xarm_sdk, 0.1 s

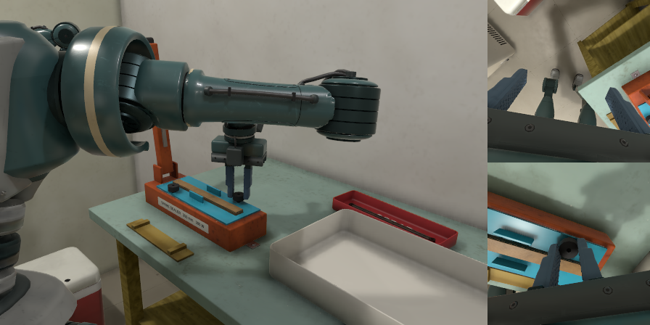R 318 -350 83, -1 1 -100, -11 -99 -1, 25. L 472 87 192, 0 0 -100, 0 -100 0, 110. Base. Camera -517 -463 462, 93 11 -34, 12 -99 0
right.set_servo_cartesian([318.4, -349.6, 82.8, -179.5, 0.5, -6.5])
right.set_gripper_position(193)
left.set_servo_cartesian([472.3, 86.8, 191.7, -180.0, 0.0, 0.0])
left.set_gripper_position(850)
base.move(0.0, 0.0, 0.0)

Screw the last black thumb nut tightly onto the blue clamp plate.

right.set_servo_cartesian([318.3, -349.4, 80.9, -180.1, 0.6, -32.4])
right.set_gripper_position(117)
left.set_servo_cartesian([472.6, 86.8, 191.6, -180.0, 0.0, 0.0])
base.move(0.1, 0.0, 0.0)
